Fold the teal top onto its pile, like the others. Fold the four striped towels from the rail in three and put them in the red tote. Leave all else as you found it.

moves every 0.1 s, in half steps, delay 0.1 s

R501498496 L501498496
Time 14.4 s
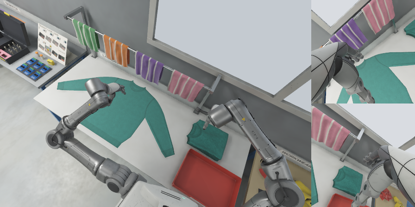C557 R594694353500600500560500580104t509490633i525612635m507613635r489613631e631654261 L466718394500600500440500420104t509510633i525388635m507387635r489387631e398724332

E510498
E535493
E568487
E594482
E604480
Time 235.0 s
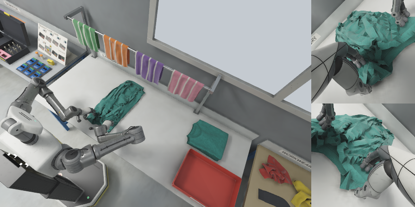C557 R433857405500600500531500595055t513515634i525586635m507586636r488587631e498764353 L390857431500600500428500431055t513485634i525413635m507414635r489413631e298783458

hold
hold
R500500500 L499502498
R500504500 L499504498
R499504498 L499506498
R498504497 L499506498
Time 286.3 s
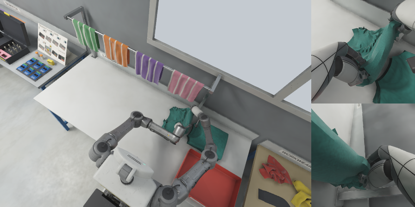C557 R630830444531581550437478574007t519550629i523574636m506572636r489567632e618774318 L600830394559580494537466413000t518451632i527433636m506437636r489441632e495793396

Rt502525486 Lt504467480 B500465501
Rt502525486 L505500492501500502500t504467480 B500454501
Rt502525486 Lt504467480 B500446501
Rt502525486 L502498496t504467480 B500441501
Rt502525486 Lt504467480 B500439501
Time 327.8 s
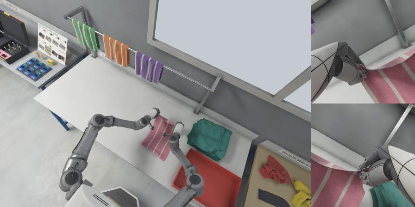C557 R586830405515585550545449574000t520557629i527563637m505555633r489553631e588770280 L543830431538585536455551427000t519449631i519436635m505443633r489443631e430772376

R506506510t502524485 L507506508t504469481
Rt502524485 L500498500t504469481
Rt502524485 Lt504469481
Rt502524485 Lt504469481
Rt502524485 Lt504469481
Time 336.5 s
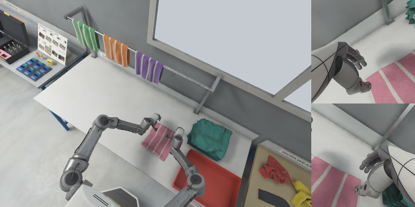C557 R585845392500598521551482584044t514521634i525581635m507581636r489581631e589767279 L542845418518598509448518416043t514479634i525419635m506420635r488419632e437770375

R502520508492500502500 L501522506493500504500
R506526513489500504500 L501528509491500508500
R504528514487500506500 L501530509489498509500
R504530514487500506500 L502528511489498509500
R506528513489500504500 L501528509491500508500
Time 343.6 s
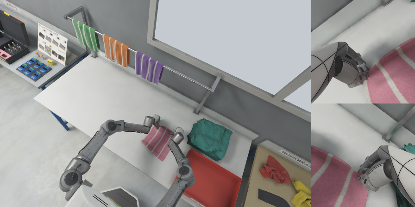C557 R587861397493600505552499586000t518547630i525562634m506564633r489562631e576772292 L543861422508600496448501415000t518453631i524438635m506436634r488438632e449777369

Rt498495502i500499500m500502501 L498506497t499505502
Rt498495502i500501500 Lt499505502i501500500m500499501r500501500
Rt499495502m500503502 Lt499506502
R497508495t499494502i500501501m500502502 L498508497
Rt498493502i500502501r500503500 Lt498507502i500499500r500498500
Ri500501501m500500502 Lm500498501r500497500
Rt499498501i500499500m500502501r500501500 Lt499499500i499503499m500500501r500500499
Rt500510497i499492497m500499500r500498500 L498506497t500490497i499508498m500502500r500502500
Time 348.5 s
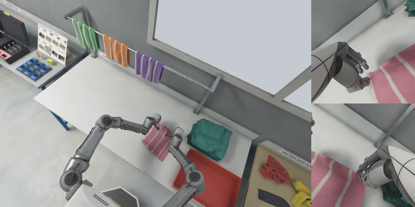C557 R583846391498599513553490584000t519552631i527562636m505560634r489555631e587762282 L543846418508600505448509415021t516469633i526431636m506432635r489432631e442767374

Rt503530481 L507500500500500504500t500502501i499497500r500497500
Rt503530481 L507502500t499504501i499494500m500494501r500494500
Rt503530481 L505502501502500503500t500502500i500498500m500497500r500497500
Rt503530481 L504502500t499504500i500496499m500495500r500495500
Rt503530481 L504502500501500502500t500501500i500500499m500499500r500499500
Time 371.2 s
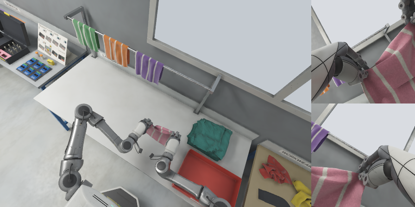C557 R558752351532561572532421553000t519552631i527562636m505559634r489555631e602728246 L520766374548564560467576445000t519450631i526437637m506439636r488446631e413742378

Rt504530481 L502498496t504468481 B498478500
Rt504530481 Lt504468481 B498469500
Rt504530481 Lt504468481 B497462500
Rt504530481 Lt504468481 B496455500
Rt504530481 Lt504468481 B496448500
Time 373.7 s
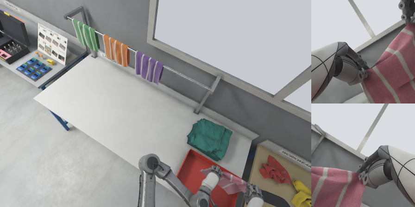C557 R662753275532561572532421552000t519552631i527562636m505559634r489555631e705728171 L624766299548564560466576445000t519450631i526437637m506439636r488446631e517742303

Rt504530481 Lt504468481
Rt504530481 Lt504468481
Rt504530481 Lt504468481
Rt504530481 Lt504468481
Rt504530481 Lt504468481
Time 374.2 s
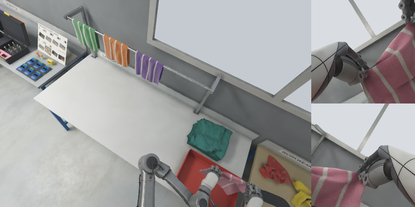C557 R662753276532561572532421552000t519552631i527562636m505559634r489555631e705728170 L624766299548564559467576445000t519450631i526437637m506439636r488446631e517742303

Rt504530481 Lt504468481
Rt504530481 Lt504468481
Rt504530481 Lt504468481
Rt504530481 Lt504468481
Rt504530481 Lt504468481
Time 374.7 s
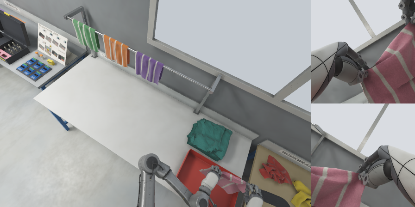C557 R662753276532561572532421552000t519552631i527562636m505559634r489555631e705728170 L624766299548564559467576445000t519450631i526437637m506439636r488446631e517742303

Rt504530481 Lt504468481
Rt504530481 Lt504468481
Rt504530481 Lt504468481
Rt504530481 Lt504468481
Rt504530481 Lt504468481
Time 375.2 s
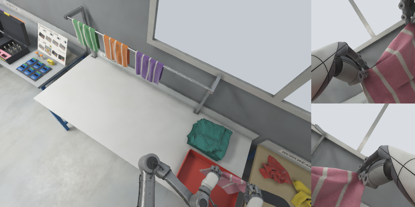C557 R662753276532561572532421552000t519552631i527562636m505559634r489555631e705728170 L624766299548564560467576445000t519450631i526437637m506439636r488446631e517742303

Rt504530481 Lt504468481
Rt504530481 Lt504468481
Rt504530481 Lt504468481
Rt504530481 Lt504468481
Rt504530481 Lt504468481
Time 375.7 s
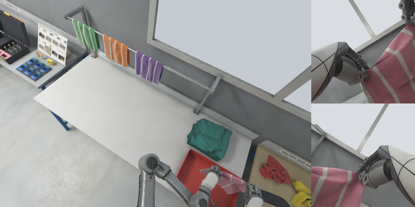C557 R662753276532561572532421552000t519552631i527562636m505559634r489555631e705728170 L624766299548564560467576445000t519450631i526437637m506439636r488446631e517742303

Rt504530481 Lt504468481
Rt504530481 Lt504468481
Rt504530481 Lt504468481
Rt504530481 Lt504468481
Rt504530481 Lt504468481
Rt504530481 Lt504468481
R494506494t504530481 L494506494t504468481
R487522487497500502500t504530481 L489522486498500501500t504468481
R483540480495500503500t504530481 L483540480495500503500t504468481
R478550476493500504500t504530481 L478550476495500503500t504468481e500530504
R477548477493500504500t504530481 L477550474495500503500t504468481e503528501
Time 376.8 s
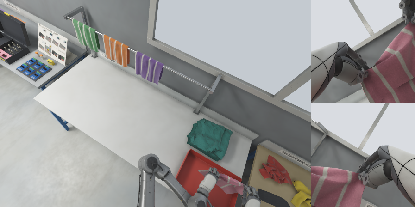C557 R659759273531564571534423554000t519552631i527562636m505559634r489555631e705731171 L621772296548566558466575443000t519450631i526437637m506439636r488446631e517745303

R482536483t504530481e501518513 L483536480t504468481
R487528487497500502500t504530481e507534508 L489526486497500502500t504468481
R487520489497498502500t504530481e511574507 L490520487t504468481
R480524491496496500500t504530481e512652512 L490524487497500502500t504468481
R486526488497500502500t504530481e498718515 L489526486t504468481
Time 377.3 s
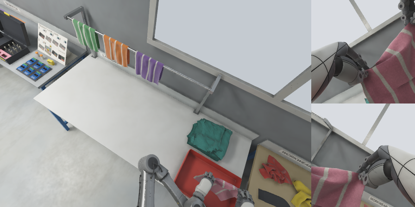C557 R655768269529567568535426558000t519552631i527562636m505559634r489555631e707742174 L617781292547568556465573441000t519450631i526437637m506439636r488446631e518751304

R491540482495502503500t504530482e467760511 L485540483496500505500t504468481
R489552478493502504500t504530482e439748507 L483552480494500506500t504468481
R491550482493502504500t504530481e441668496 L484548482493500504500t504468481
R494548490493502504500t504530481e463592490 L489548490491500505500t504468481
R502538508491502505500t504530481 L502538508490500506500t504468481
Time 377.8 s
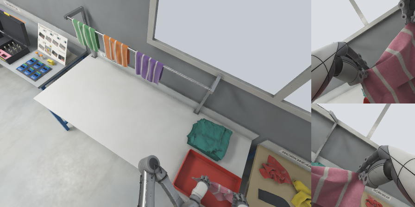C557 R652780265526573563538433563000t519552631i527562636m505559634r489555631e698796177 L614793288544573552462568438000t519450631i526437637m506439636r488446631e518758304

R513534525490500506500t504530482 L516534526488500507500t504468481
R523530542490500506500t504530482 L525528541488500507500t504468481
R530526550490500506500t504530481 L528526551488500507500t504468481e491490501
R532524553488500507500t504530481e504486507 L530526552487500506500t504468481e493488500
R532526553488500507500t504530481 L531524554487500506500t504468481e500492500
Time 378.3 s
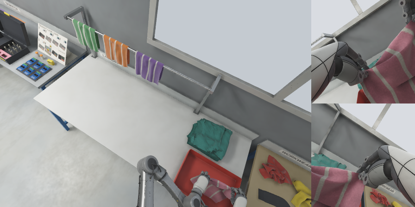C557 R658789274522581555542442569000t519552631i527562636m505559634r489555631e697801176 L619803297539581544458558431000t519450631i526437637m506439636r488446631e517759304

R532524553491500508500t504530482 L531524554490500506500t504468481e500494500
R532526553493500507500t504530482e497498514 L532526556490502506500t504468481e505498501
R533524555491500505500t503530482 L532524556489502505500t504468481e510502501
R531520551491500505500t503530481 L530520552490500503500t504468481e514500501
R527524549491500505500t503530481 L527524549493500504500t504468481e519508500
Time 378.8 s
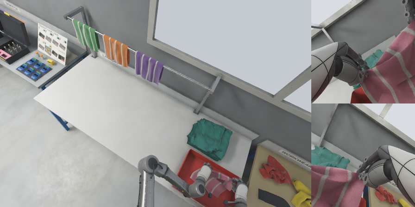C557 R666797289516587546546452575000t519553631i527562636m505559634r489555631e696798179 L628810312534587535454548425000t519450631i526437637m506439636r488446631e518758304

R527520549493500504500t503530481 L529518548493500504500t504468481e523506500
R529516548496500505500t503530481 L529516548493500504500t504468481e523504500
R527518544498500504500t503530481e493494519 L528516546494500501500t504468481e522506498
R526518543497500502500t503530481e489494521 L526518543496500500500t504468481
R521514539497500502500t503530481 L524514539497500502500t504468481
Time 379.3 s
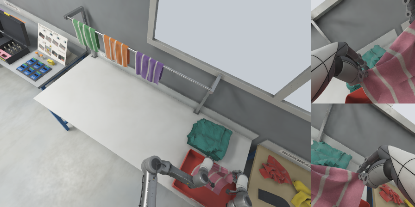C557 R674803301513590541547458578000t519553631i527562636m505559634r489555631e695796185 L636816324530591530453541422000t519450631i526437637m506439636r488446631e523759304

R517522532495500503500t503530481 L517522532495500503500t504468481
R516524526495500503500t503530481 L516522526495500503500t504468481
R510532517493500504500t503530481 L510530520493500504500t504468481
R507538512493500504500t503530481 L507538512493500504500t504468481
R506542510493500504500t503530481 L505544509491500505500t504468481e518518496
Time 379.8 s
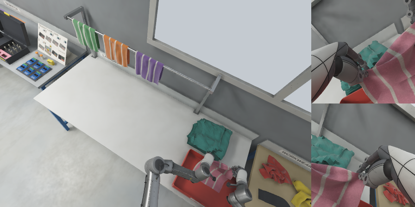C557 R679811308510593535549465580000t519553631i527562636m505559634r489555631e692796189 L640824332527593524451535420000t519450631i526437637m506439636r488446631e528761303

R505544509491500505500t503530481 L503544510491500505500t504468481e518516496
R503540505494500506500t503530481 L504538507493500504500t504468481e518516496
R502530503496500505500t503530481 L502530503495500503500t504468481e514516496
R500514500t503530481 L500514500t504467481e512510497
R499502498t503530481 Lt504467481
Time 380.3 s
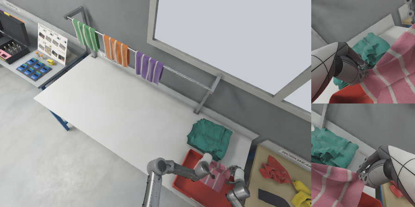C557 R680822311505595529550472582000t519553631i527562636m505559634r489555631e690799191 L642835334523596518450527418000t519450631i526437637m506439636r488446631e531765302

Rt503530481 Lt504467481
Rt503530481 Lt504467480m499514493
Rt503530481 Lt504467480
Rt503530481 Lt504467480i494529486
Rt503530481 L499498498t504467480m501514493
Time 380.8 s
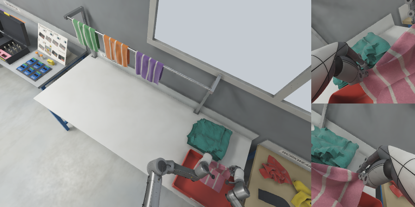C557 R680822311505595529550472582000t519553631i527562636m505559634r489555631e690799191 L642835334523596518450528418000t519450632i526437637m504440636r488446631e532766302

R498496501t503530481 L501498497t504467480
Rt503530481 Lt504467480
Rt503530481 L499498498t504467480r500501500
Rt503530481 Lt504467480
Rt503530481 Lt504467480
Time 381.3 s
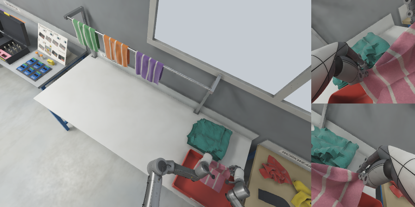C557 R680822311505595530550472582000t519553631i527562636m505559634r489555631e690798191 L642835334523596518450528418000t519450632i526437637m506440636r488447631e532766302

Rt503530481 Lt504467480
Rt503530481 Lt504467480
Rt503530481 Lt504467480
Rt503530481 Lt504467480
Rt503530481 Lt504467480
Rt503530481 Lt504467480
Rt503530481 Lt504467480
Rt503530481 Lt504467480
Rt503530481 Lt504467480
Rt503530481 Lt504467480
Rt503530481 Lt504467480
Rt503530481 Lt504467480
Rt503530481 Lt504467480
Rt503530481 Lt504467480
Rt503530481 Lt504467480
R499498498498500501500t503530481 Lt504467480
Rt503530481 Lt504467480
Rt503530481 Lt504467480
Rt503530481 Lt504467480
Rt503530481 Lt504467480
Rt503530481 Lt504467480
Rt503530481 Lt504467480
Rt503530481 Lt504467480
Rt503530481 Lt504467480
Rt503530481 Lt504467480
Rt503530481 Lt504467480
R498506497t503530481 L499506498t504467480
R496520493497500499500t503530481 L495520496497500499500t504467480
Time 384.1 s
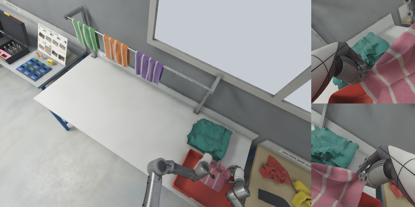C557 R680822311505596529550473582000t519553631i527562636m505559634r489555631e690798191 L642835334523596518450528418000t519450632i526437637m506440636r488447631e532766302

R495534491496500500500t503530481 L494530494496500500500t504467480
R494540490495500503500t503530481 L491534494495500503500t504467480
R492540486495500503500t503530482e495514496 L490534492t504467480
R488540480t503530482e498516492 L490530487497498502500t504467480
R482540471497500502500t503530482i493473487 L487524482t504467480
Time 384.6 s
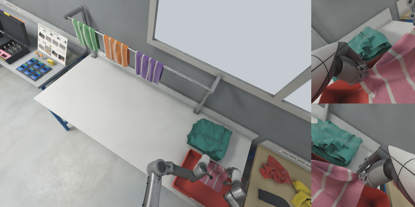C557 R678832308503597525550477583000t519553631i527562636m505559634r489555631e689802190 L640843332522596515449524417000t519450632i526437637m506440635r488447631e532771302

R476542465t503529481 L486526481497500502500t504467480e499512498
R472540461497500502500t503529481 L485520479t504467480e497506499
R471536459t503529482 L484516477497500502500t504467480
R472532458497500502500t503529482 L481514476t503473486i495526489m500511495
R472530458t503529482 L482512478498500501500t502481491i496521492m500509496
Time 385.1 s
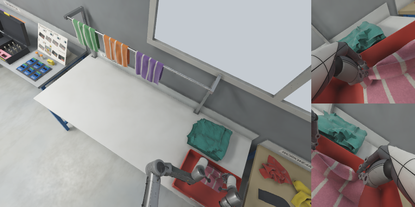C557 R672842299502597523551479584000t519553631i527562636m505559634r489555631e688809183 L636849327520597512450521416000t519450632i526437637m506440636r488447631e530773302

R473530460497500502500t503529482 L483512475498500501500t501488495i497517494m500507497
R472530458t503529482 L483512475497500502500t501487495
R472528458497500502500t503529482e496516479 L483510475t501487495
R473524463t503529482e497514480 L482508478497500502500t501486494
R477520467t503529482e495514484 L485508479t501486494m500508496
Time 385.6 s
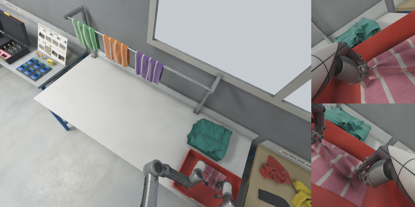C557 R664850288500598521551482584000t519553631i527562636m505560634r489555631e687815176 L632853321519598510449519416000t518451633i527437637m506439636r488447631e527775302

R482516474498500501500t503529482 L487506482t501486494
R489510481t503529482 L491502489t501486494
R494504490t503529482 L495500496t501486494
R498500497t503529482 Lt501486494
Rt503529482 Lt501486494
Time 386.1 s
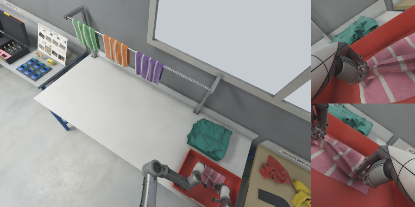C557 R661854283500598520551483584000t519553631i527562636m505560634r489555631e686818172 L630854318518598509449518416000t518451633i527437637m506439636r488447631e525776302

Rt503529482 Lt501486494
Rt503529482 Lt501486494
Rt503529482 Lt501486494
Rt503529482 Lt501486494
Rt503529482 Lt501486494
Rt503529482 Lt501486494
Rt503529482 Lt501486494
Rt503529482 Lt501486494
Rt503529482 Lt501486494
Rt503529482 Lt501486494
Rt503529482 Lt501486494
Rt503529482 Lt501486494
Rt503529482 Lt501486494
Rt503529482 Lt501486494
Rt503529482 Lt501486494
Rt503529482 Lt501486494
Rt503529482 Lt501486494
Rt503529482 Lt501486494
Rt503529482 Lt501486494
Rt503529482 Lt501486494
Rt503529482 Lt501486494
Rt503529482 Lt501486494
Rt503529482 Lt501486494
Rt503529482 Lt501486494
Rt503529482 Lt501486494
Rt503529482 Lt501486494
Rt503529482 Lt501486494
Rt503529482 Lt501486494
Rt503529482 Lt501486494
Rt503529482 Lt501486494
Rt503529482 Lt501486494
Rt503529482 Lt501486494
Rt503529482 Lt501486494
Rt503529482 Lt501486494
Rt503529482 Lt501486494
Rt503529482 Lt501486494
Rt503529482 Lt501486494
Rt503529482 Lt501486494
R499500498t503529482 L498500497t501486494
R499504498t503529482 L499504494t501486494
R496506498t503529482 L499508494499502503500t501486494
R496504498t503529482 L497508495t501486494
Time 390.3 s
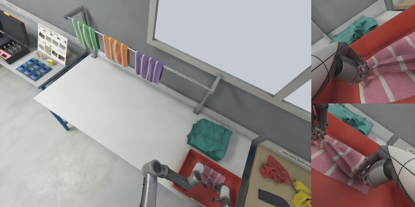C557 R661854284500598520551483584000t519553631i527562636m505560634r489555631e686818172 L630855318518598509449518416000t518451633i527437637m506439636r488447631e525777301

R498502497t503525485i494475489m501491496 L496504493t501488495i496515494m500507496r500499500
Rt500510495i496484494m501495498r500502500 L495502491t500496498i497511496m500505497r500497500
R498498497t498491502i498497498m501502500r500508500 L496500493t499507501i498503498m500500499r500492500
R498498497t498487504i498499499m501501501r500506500 L496498493t498509502i499501499
R497498495t497484504i498500499m501504502r500506500 L495498491t498509502i499500499m500498500r500493500e503498501
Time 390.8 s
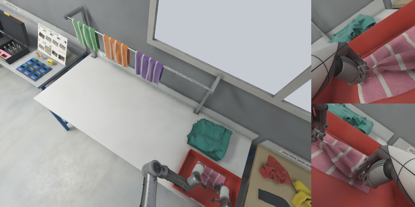C557 R661855283500598520551483584000t519551631i527563637m506560634r489558631e686819171 L629856316517598509448517416000t518454633i525438636m506439636r488444631e525778301

Rt498487503i499503500 L495498491t499508501i500497500m500497500e503498501
R497498495t499494500i500504500m500504500r500504500 L495498491t499504500i500497500m500496500r500496500
R497498495 L494500490i500497500
R496498493 L494500490i500498500m500498500r500497500
R496498493i500501500m500501500r500501500 L494500490t500501500i500498500
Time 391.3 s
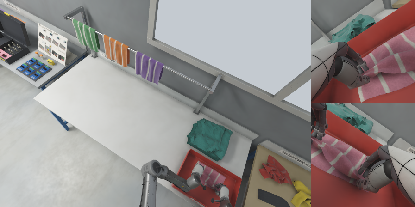C557 R660855282500598520551483584014t516535634i524565635m507565635r489565631e686819171 L628856315517598509448517416012t516464635i525436635m506436635r488436631e524777301

R496498493t500497500i500503500m500504500r500504500 L493498488t500503500i500497500m500497500r500497500
R496498493i500504500 L491498485i500497500
R495496491t499497500m500504500r500504500 L489498481i500497500m500497500r500497500
R494496490i500502500 L485498476t500501500e496498500
R493492488t499497500i500503500m500503500r500503500 L480498468t500503500i500497500m500497500r500497500
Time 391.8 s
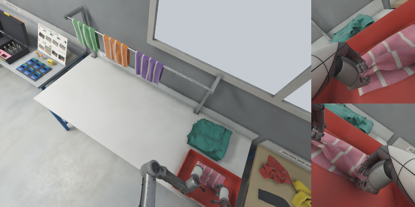C557 R659855281500598520551483584021t516532634i525569635m507569635r489570631e686820170 L626857311517598509448517416018t516467634i525432635m506432635r488432631e522778301

R492488486 L476498461
R491486485t499497500i500503500m500503500r500503500 L476498461t500503500i500498500m500497500r500498500
R491484485 L478496464
R492478486t499497500i500503500m500503500r500503500 L482488471500500500500t500503500i500497500m500497500r500497500e494494501
R494470487501500497500t500498500i500502500m500502500r500501500 L486476481502500499500t500502500i500498500m500498500
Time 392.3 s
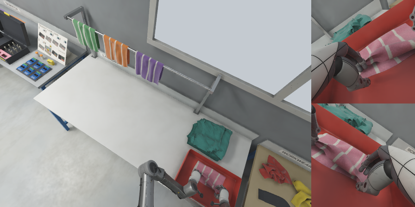C557 R657852278500598520551483584028t515529634i525573635m507573635r489574631e686820168 L620856302518598509448517416025t515470634i525429635m506428635r488428631e519779301

R496458486502500496500t499497500i500503500m500503500r500503500e513484502 L487456487503500498500t500503500i500497500m500498500r500497500
R500448484505500497500t500499500i500501500m500501500r500501500e517478501 L485438490503500498500
R502440485505500497500t499497500i500503500m500503500r500503500 L483428492503500498500t500503500i500497500m500497500r500497500
R502440485505500497500t500499500i500501500m500501500r500501500 L482426494505500497500m500498500r500498500e483456506
R503446486503500498500t499496500i500503500m500503500r500503500 L485432495505500497500t500503500i500497500m500497500r500498500
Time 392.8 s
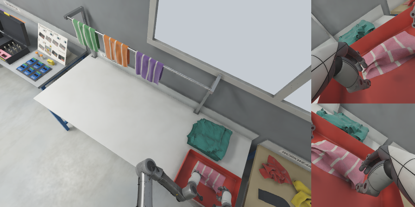C557 R657841274502597523551479584034t515526634i525576635m507576635r489577631e690816167 L616844299520597512449520416032t515473634i525425635m506425635r488425631e514772303

R501456490503500498500t499495500i500504500m500504500r500504500 L490444495503500498500t499505500i500495500m500495500r500495500
R500472493 L492464495t499505500m500495500
L496484498i500497500
hold
hold
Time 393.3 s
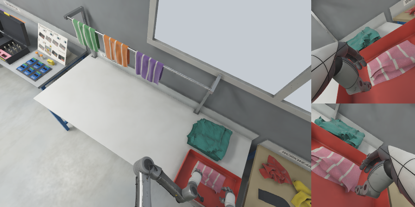C557 R658832272504597526551476583045t514520634i525581635m507581635r489581631e692813167 L614832298521597514449524417044t514479634i525419635m507419635r488419631e511765303

R499496498502500499500 L503498501t500498500i500501500m500501500
R499486498507500496500i500501500m500501500r500501500 L515502510499500503500r501503500
R500478500512500493500t500499500 L530508522499500505500t501490498i500505499m500503499r501506500e536494501
R501472502516500492500i500502500m500501500r500502500 L544512530498500508500t500498500i500501500m500502500r500501500e548492501
R501468502518500491500t500499500i500501500 L550512535497498511500t500497500i500504500m500504500r500502500e554494500
